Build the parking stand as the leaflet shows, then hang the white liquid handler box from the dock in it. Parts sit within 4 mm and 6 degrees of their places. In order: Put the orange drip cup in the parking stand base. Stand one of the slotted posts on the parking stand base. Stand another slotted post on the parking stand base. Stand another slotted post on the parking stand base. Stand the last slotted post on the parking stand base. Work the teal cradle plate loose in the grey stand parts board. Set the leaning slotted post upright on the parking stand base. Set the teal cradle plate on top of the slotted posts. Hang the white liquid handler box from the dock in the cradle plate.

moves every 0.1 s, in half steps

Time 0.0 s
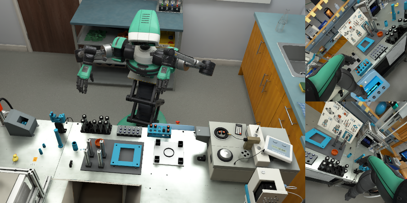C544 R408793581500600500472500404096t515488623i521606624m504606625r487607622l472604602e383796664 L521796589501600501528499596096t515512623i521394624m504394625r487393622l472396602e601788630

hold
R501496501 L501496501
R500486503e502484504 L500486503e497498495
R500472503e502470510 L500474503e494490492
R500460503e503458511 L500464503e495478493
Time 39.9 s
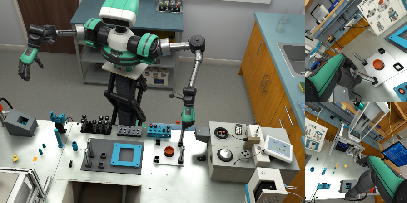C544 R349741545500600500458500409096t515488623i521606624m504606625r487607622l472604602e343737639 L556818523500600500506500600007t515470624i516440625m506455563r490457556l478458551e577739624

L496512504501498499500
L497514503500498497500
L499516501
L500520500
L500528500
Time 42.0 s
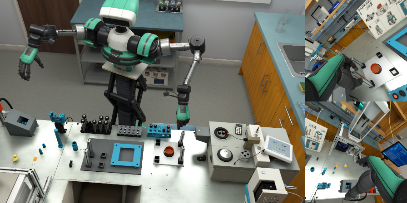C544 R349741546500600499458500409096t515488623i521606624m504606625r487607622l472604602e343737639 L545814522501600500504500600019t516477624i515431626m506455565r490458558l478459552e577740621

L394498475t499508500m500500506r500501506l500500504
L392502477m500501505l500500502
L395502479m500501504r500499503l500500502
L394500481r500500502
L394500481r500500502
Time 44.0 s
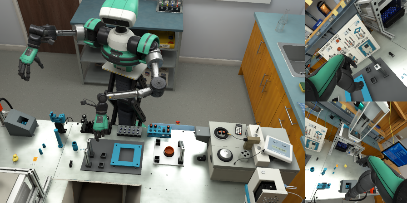C544 R349741545500600500458500409096t515488623i521606624m504606625r487607622l472604602e343737639 L435815501501600501506499600031t515485624i516421626m506457574r490459566l478461560e513771557

L425516503
L446512503
L463506502
L479504500
L489502501
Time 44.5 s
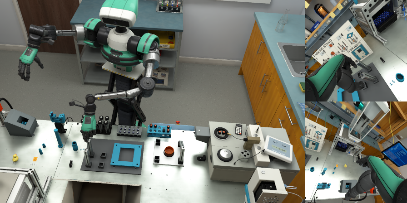C544 R348741546500600500458500409096t515488623i521606624m504606625r487607622l472604602e343737639 L418818501501600500506499600031t515485624i516421626m506457574r490459566l478461560e500772557

hold
L499500501
L500500500
hold
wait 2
L501512499t500495500i500506500
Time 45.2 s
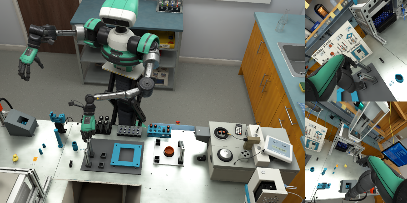C544 R348741546500600500458500409096t515488623i521606624m504606625r487607622l472604602e343737639 L417819501501600500506500600031t515485624i516422626m506457574r490459566l478461560e499772557

L503526500
L503542500499500501500t500495500i500506500
L504548498t499496500i499506500
L504540498t499496500i499506500
L503526500t500496500i500507500
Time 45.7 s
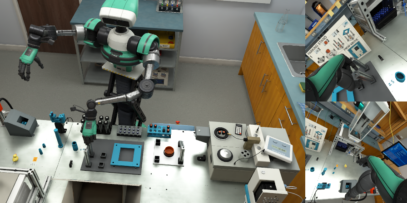C544 R349741545500600500458500409096t515488623i521606624m504606625r487607622l472604602e343737639 L418829501500600500506500600019t515478624i515431626m506457574r490459566l478461560e499776558

L503514500t500496500i500507500
L500504500t500495500i500507500
Lt500495500i501507500
Lt500495500i501508500
Lt500499500i501505499
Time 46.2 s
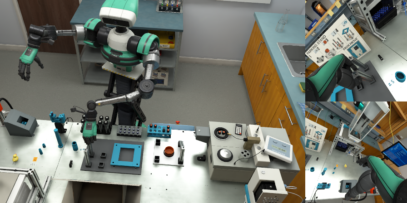C544 R348741546500600500458500409096t515488623i521606624m504606625r487607622l472604602e343737639 L418830501500600500506500600009t515473625i516440627m506457574r490459566l478461560e499777559

Lt501493498i502509497m500500499r500500499l501500499
Lt501484495i502514494m500500497r500500497l501500497
Lt502479493i503518492
L501496501t502480494m500500497r500500497l501500497
L501484501t502480494i503520492m500500497r500500497
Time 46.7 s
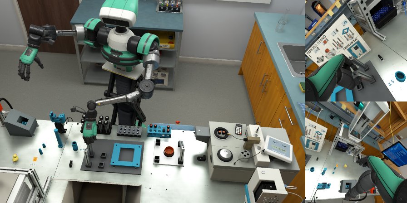C544 R348741545500600500458500409096t515488623i521606624m504606625r487607622l472604602e343737639 L418830501500600500506500600007t515471624i516442626m507457570r490460562l479461556e500777559

L500466500m500500497l501500498e507482495
L503446500m500500497r500500497l500500498e508472491
L511432499
L540434498m500500497r500499497l500499498
L572448494
